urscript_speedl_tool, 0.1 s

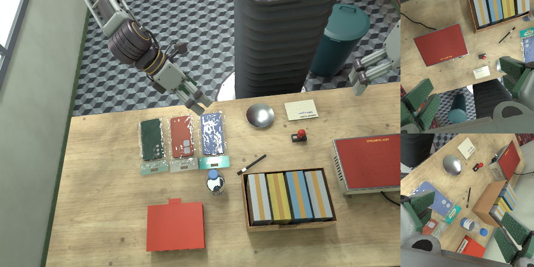R -81 625 399, 57 80 -18, 39 -45 -81, 112. L 325 502 329, 0 100 0, -100 0 -5, 112. Camera 897, -11 90 42, 99 12 0

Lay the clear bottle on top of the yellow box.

speedl(in_tool([-0.047, 0.016, 0.061, -0.42, 0.02, 0.67]), a=5) # right
rq_move(0) # right
speedl(in_tool([0.000, 0.000, 0.000, 0.00, 0.00, 0.00]), a=5) # left
rq_move(0) # left
